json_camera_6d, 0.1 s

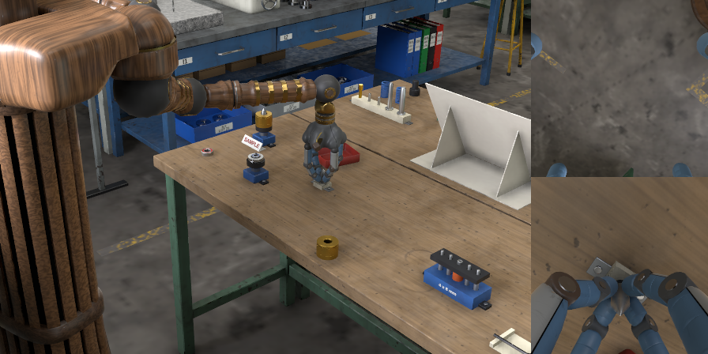R 178 -7 2306, 0 89 46, -48 -40 78, 13, tips 0 -16 179, 17 0 179, 0 16 180, -15 0 179. L -717 -333 2396, 10 82 56, 51 43 -74, 195, tips 0 110 179, 110 0 179, 0 -110 179, -110 0 179. Base. Camera 1094, 0 -89 -46
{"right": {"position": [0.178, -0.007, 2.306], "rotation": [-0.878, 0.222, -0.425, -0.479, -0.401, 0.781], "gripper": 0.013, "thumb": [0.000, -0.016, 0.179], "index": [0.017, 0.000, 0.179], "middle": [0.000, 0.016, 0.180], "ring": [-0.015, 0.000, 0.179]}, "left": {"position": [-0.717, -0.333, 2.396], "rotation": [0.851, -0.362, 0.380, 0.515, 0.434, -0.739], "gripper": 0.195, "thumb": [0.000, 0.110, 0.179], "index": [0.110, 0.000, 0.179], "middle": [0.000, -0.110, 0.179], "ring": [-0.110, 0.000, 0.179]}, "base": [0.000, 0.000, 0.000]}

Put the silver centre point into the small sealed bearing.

{"right": {"position": [0.178, -0.007, 2.306], "rotation": [-0.878, 0.222, -0.425, -0.479, -0.401, 0.781], "gripper": 0.001, "thumb": [0.000, -0.001, 0.170], "index": [-0.004, 0.000, 0.166], "middle": [0.000, -0.007, 0.166], "ring": [0.005, 0.000, 0.166]}, "left": {"position": [-0.717, -0.333, 2.396], "rotation": [0.851, -0.362, 0.380, 0.515, 0.435, -0.739], "gripper": 0.195, "thumb": [0.000, 0.110, 0.179], "index": [0.110, 0.000, 0.179], "middle": [0.000, -0.110, 0.179], "ring": [-0.110, 0.000, 0.179]}, "base": [0.000, 0.000, 0.000]}
